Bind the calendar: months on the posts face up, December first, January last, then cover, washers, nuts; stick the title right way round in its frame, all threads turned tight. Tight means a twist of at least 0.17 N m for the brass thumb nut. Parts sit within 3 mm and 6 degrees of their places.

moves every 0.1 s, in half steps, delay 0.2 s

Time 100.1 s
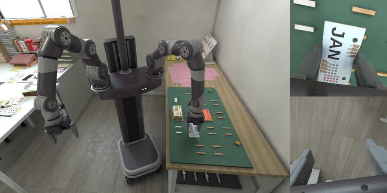C536 R392649374500600500594500533094e407538415 L562686420500600499599500489058e551561437

L470488611
L470494611
L470500611
L471502609
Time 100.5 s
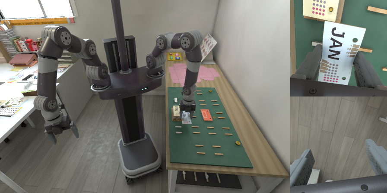C536 R392649374500600500594500533094e407538415 L555683444500600499599500489058e554556447

Re500500502 L473504600e539512545
L477508581504500499500
L485516553
L493520524
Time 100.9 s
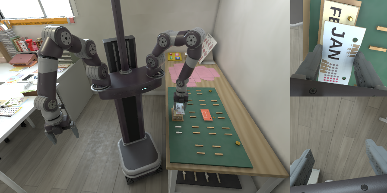C536 R393649374500600500594500533094e407538415 L549684464500600499599500489058e562558458

L498514509
hold
hold
hold
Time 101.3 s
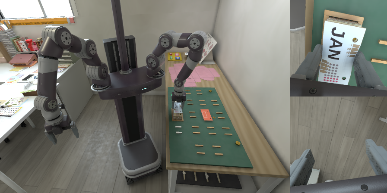C536 R393649374500600500594500533094e407538415 L548687467500600500599500489058e564562459

L502502500
L502506498
L502510500
L500514500
L500516502
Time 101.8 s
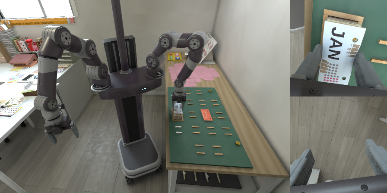C536 R393649374500600500594500533094e407538415 L549688467500600500599500489058e565563458

L500514502500500500514
L498508502
hold
hold
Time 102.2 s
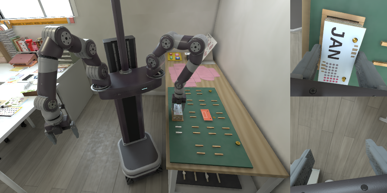C536 R393649374500600500594500533094e407538415 L549691467500600500599500489072e566567457

hold
hold
L500484502
L504466501
L531460499
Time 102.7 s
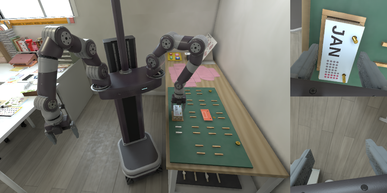C536 R393649374500600500594500533094e407538415 L549691467500600500599500489072e565565457

L561464497498502500500
L587480497
L603496495500502500500
L605508493500504500500
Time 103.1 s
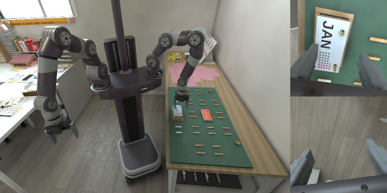C536 R392649374500600500594500533094e407538415 L558683466500600499599500489072e566556465

L605516493
L603522493500502500500
L601524494
L589522494498502498500
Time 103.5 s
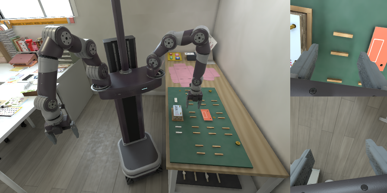C536 R393649374500600500594500533094e407538415 L581686465499600500599501486072e573561469

L575518496
L552512496500502498500
L528506498
L512502499
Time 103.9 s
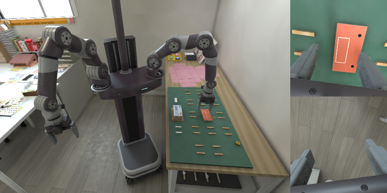C536 R393649374500600500594500533094e407538415 L600691463499600500599501485072e579568471

hold
L498500502500500498500
hold
hold
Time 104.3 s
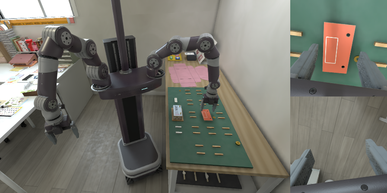C536 R393649374500600500594500533094e407538415 L603692463500600500599500485072e580569471

hold
hold
L498498500
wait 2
L495512497500494500500
L494528491500490500500
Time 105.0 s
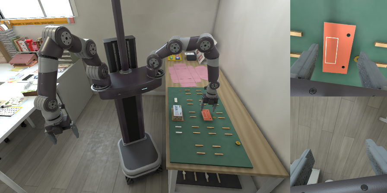C536 R393649374500600500594500533094e407538415 L602692463500600500599500485072e579569471

L496536491500490500500
L499536494500492500500
L498522500
L498508502500498498486
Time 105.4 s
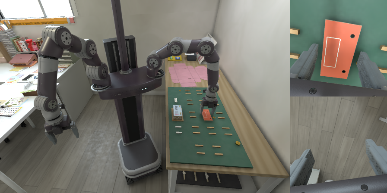C536 R393649374500600500594500533094e407538415 L602699461499600500600501492072e581576468

L498500500
hold
hold
hold
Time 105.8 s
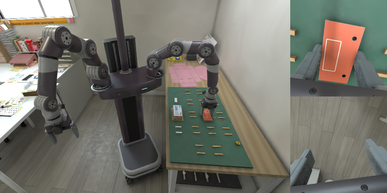C536 R393649374500600500594500533094e407538415 L602701461500600500600500493060e581577468

hold
L498496500
L496482501
L490466502
L464454506
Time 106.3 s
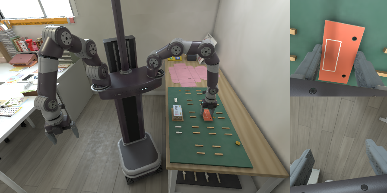C536 R393649374500600500594500533094e407538415 L601699461500600500600500493060e581575468

L432450509
L410454512500502500500
L398462513
L394468513500502502500
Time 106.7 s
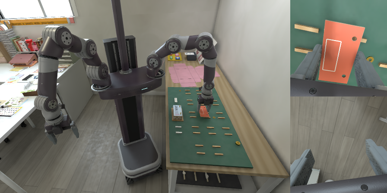C536 R393649374500600500594501533094e407538415 L589689462501600500600499492060e575564468

L394472513500502502500
L394482513500502502500
L394490513
L407498513500502502500
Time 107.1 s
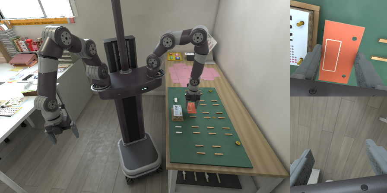C536 R393649374500600500594500533094e407538415 L566684465501600500600499491060e566556465

L425504511
L450510507
L474514504
L489510505
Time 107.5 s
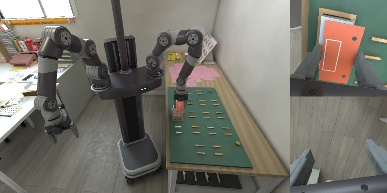C536 R392649374500600500594500533094e407538415 L550684467500600500599500490060e562558460

L497502503
hold
hold
hold
hold
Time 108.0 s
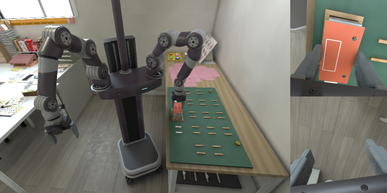C536 R393649374500600500594500533094e407538415 L548685467500600500599500490060e562560459

L502500502
hold
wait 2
L500502500
L500504500
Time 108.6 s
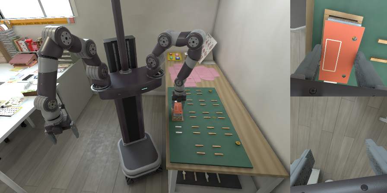C536 R393649374500600500594500533094e407538415 L549686467500600500599500490060e563560459

L500508502
L500514502
L500516502500502498500
L500514502
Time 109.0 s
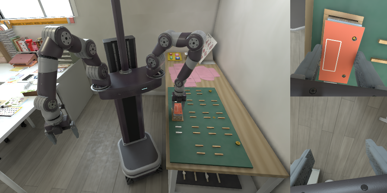C536 R393649374500600500594500533094e407538415 L549688467500600500599500490060e564563459

L500510500500500500500
L498508500500500500513
L498504502
hold
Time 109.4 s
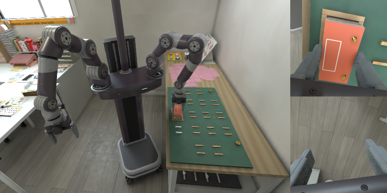C536 R393649374500600500594500533094e407538415 L549691467500600500599500489062e565566458

hold
hold
hold
L500482502
L502466508500498500460
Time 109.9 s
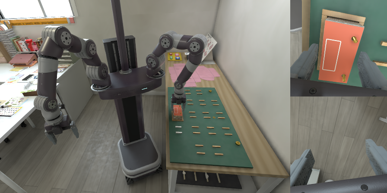C536 R393649374500600500594500533094e407538415 L549691467500600500599500489073e565566458

L506464538500496500460
L514470573500494500460
L524482599500492500485
L526496609500490502500
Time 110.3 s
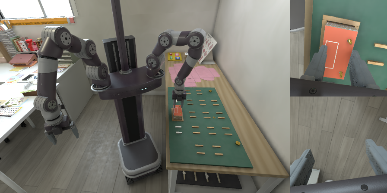C536 R392649373500600500594500533094e407538415 L550684474501600499600499492033e566559470

L527506613502488502500
L525512611502488500500
L524518609502490500500
L524522609502490500500
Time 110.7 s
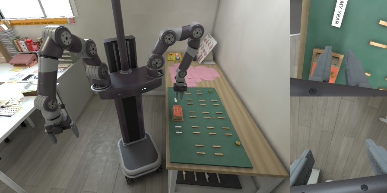C536 R393649374500600500594500533094e407538415 L557685497500600499600500500027e570558501

L524526605502490500500
L526526605502490500500
L528526606502488500500
L528526605502488500500
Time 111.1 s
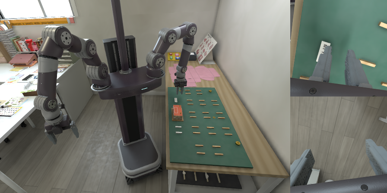C536 R393649374500600500594500533094e407538415 L562690520500600498600500507027e565563524

L523524595502490500500
L520518580502492500500
L515512556
L512508536502498500500
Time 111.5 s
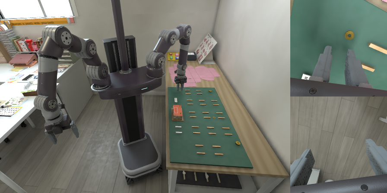C536 R393649374500600500594500533094e407538415 L567695540500600499599500514027e562568537

L506502517
L501498506
L500498502
hold
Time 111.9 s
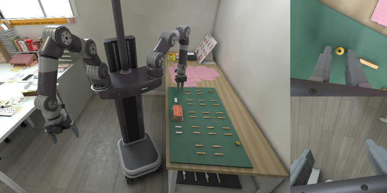C536 R393649374500600500594500533094e407538415 L569697545500600500599500515027e562570539

L500502500
L503510497
L505518495
L503522495
L502522498
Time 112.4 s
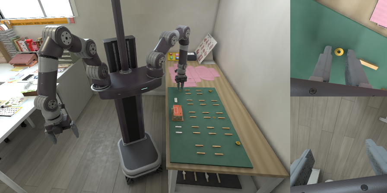C536 R393649374500600500594500533094e407538415 L569698545500600500599500515027e563572539

L500516498
L500506498
L500502500
hold
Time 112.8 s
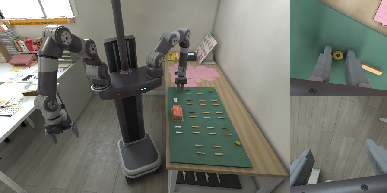C536 R393649374500600500594500533094e407538415 L570702544500600500599500515027e563575539

hold
L500502500500500500485
hold
hold
